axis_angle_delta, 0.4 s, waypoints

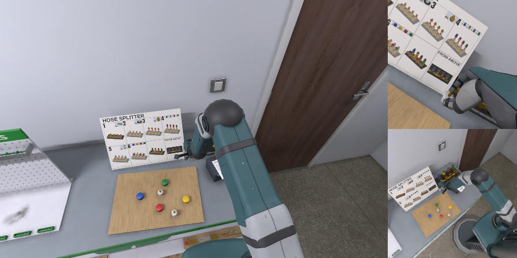R 609 207 97, 0 19 -98, 100 8 2, 8, tips 16 32 124, 16 65 125, 7 44 63. Base. Camera 20 172 928, 69 -1 -73, -2 -100 0

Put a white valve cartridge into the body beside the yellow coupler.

position: 5.8 -7.6 0.9; rotation: 0.00 0.01 -1.00 8.3; gripper: 0.0; thumb: 0.5 3.8 -2.1; index: 0.7 -3.9 -2.1; middle: 0.0 0.1 -0.1
base: 0.0 0.0 0.0
